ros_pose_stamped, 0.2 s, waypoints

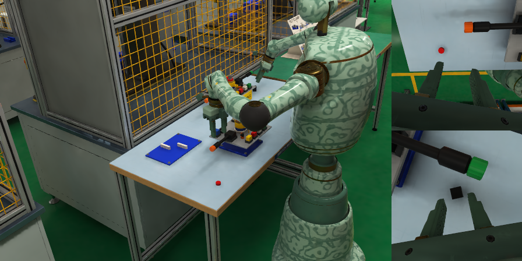R 462 -553 74, 41 15 -90, 34 -94 0, 36. L 369 330 211, 0 0 -100, -48 -88 0, 43. Base. Camera -151 1610 990, 38 -79 -49, -91 -40 -7
right_pose: {position: {x: 0.4622, y: -0.5533, z: 0.0745}, orientation: {x: -0.960, y: -0.168, z: -0.221, w: 0.041}}
right_gripper: {position: 0.0357}
left_pose: {position: {x: 0.3688, y: 0.3296, z: 0.2106}, orientation: {x: -0.969, y: 0.245, z: -0.001, w: 0.000}}
left_gripper: {position: 0.0431}
base: {forward: 0.0000, left: 0.0000, turn_left: 0.000}

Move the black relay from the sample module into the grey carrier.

right_pose: {position: {x: 0.4647, y: -0.5511, z: 0.0652}, orientation: {x: -0.960, y: -0.169, z: -0.221, w: 0.038}}
left_pose: {position: {x: 0.3687, y: 0.3299, z: 0.2105}, orientation: {x: -0.969, y: 0.245, z: -0.001, w: 0.000}}
